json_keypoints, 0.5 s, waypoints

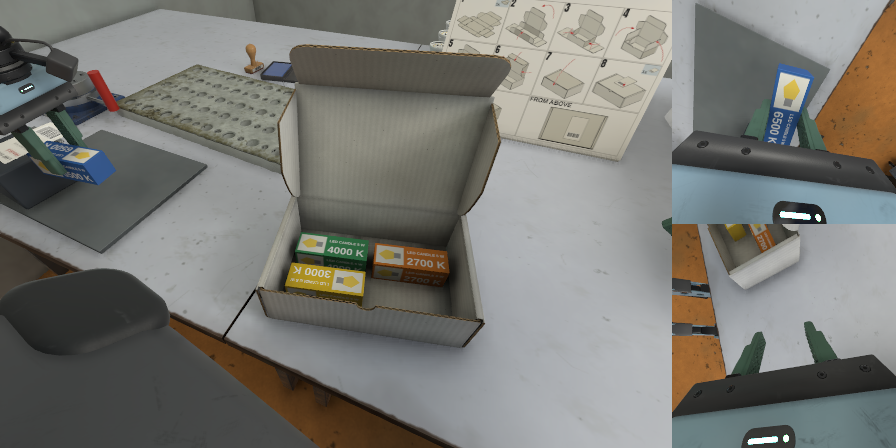R 560 -145 914, -9 49 -87, 98 18 0, 55. L 328 591 870, 1 0 -100, -95 -31 0, 36. Base. Head 33 48. Camera 228 43 1144, 56 37 -74, 55 -84 0
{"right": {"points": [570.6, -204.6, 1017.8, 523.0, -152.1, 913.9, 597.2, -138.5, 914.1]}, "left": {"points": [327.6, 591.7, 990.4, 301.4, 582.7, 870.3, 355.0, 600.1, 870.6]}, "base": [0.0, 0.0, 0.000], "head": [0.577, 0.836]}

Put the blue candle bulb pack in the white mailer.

{"right": {"points": [570.4, -204.4, 1018.0, 522.8, -151.9, 914.1, 597.0, -138.3, 914.3]}, "left": {"points": [333.9, 399.7, 1004.7, 312.8, 390.8, 884.6, 355.9, 408.1, 884.7]}, "base": [-0.2, 0.0, 0.000]}
